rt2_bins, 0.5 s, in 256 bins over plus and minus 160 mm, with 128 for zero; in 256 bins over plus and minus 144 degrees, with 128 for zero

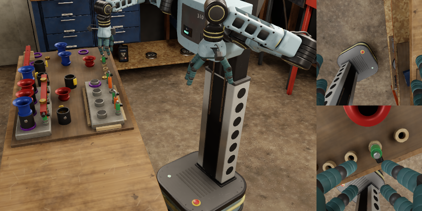R 313 -456 959, 0 1 -100, -70 -71 -1, 29, tips 19 -23 131, 19 23 131, -19 23 131, -19 -23 131. L 355 352 1171, 0 0 -100, 87 -50 0, 112, tips 19 66 131, 19 -66 131, -19 -66 131, -19 66 131. Base. Camera 1055 1070 1702, -48 -69 -54, -82 57 1

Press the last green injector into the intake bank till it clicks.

0 126 125 125 128 128 127 188 128 128 128 128 128 128 128 128 128 128 128 128 128 128 128 128 128 128 0 128 128 128 128 128 128 128 128 128 128 128 128 128 128 128
